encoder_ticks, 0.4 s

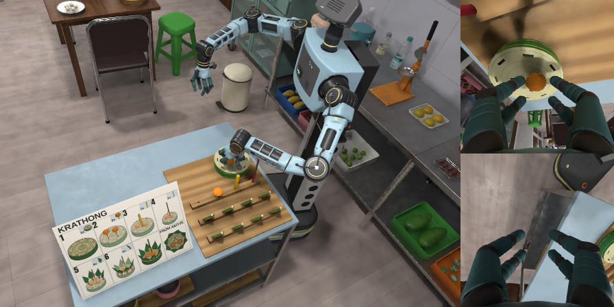R joints 71 55 -85 89 -94 72 87, 516 -262 952, 5 17 -98, -59 80 11, 36, tips 19 -26 131, 19 26 131, -19 26 131, -19 -26 131. L joints 30 48 -47 103 -111 75 42, 439 161 905, 2 -37 -93, 100 5 0, 36, tips 19 27 131, 19 -26 131, -19 -26 131, -19 26 131. Torso joints 800. Base. Camera 749 1115 2076, -20 -63 -75, -98 18 11
2854,2672,1084,3057,978,2864,3034,36,19,-26,131,19,26,131,-19,26,131,-19,-26,131,2392,2591,1508,3225,788,2906,2526,36,19,27,131,19,-26,131,-19,-26,131,-19,26,131,800,0,0,2048

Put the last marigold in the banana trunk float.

2854,2672,1084,3057,978,2864,3034,36,19,-26,131,19,26,131,-19,25,131,-19,-25,131,2571,2551,1476,2988,836,3077,2176,37,19,27,131,19,-26,131,-19,-26,131,-19,26,131,800,0,0,2048
